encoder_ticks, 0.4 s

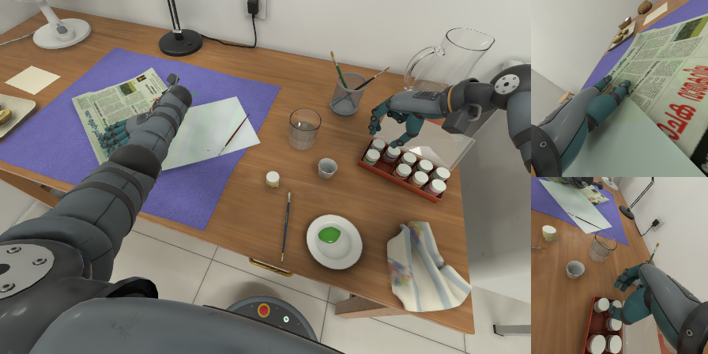R joints 67 35 -56 70 87 -67 -32, 557 -118 864, 0 7 -100, 53 84 6, 37, tips 15 21 124, 24 72 125, 6 72 125, -10 40 66, -21 39 59. L joints 49 27 -17 31 -19 -91 108, 450 516 718, -7 22 -97, 45 -86 -23, 49, tips 68 -88 86, 34 -146 93, 6 -157 97, -23 -147 95, -49 -124 82. Torso joints 653. Camera 121 23 1280, 50 17 -85, 32 -95 0
2805,2443,1414,2846,3038,1281,1680,37,15,21,124,24,72,125,6,72,125,-10,40,66,-21,39,59,2605,2351,1856,2396,1835,1015,3275,49,68,-88,86,34,-146,93,6,-157,97,-23,-147,95,-49,-124,82,653

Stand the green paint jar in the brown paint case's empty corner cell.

2805,2442,1414,2845,3038,1281,1679,37,15,21,124,25,73,125,6,72,125,-10,41,65,-21,40,59,2668,2349,1877,2312,1867,1038,3216,49,69,-88,87,34,-146,93,6,-157,98,-23,-148,93,-49,-124,82,653
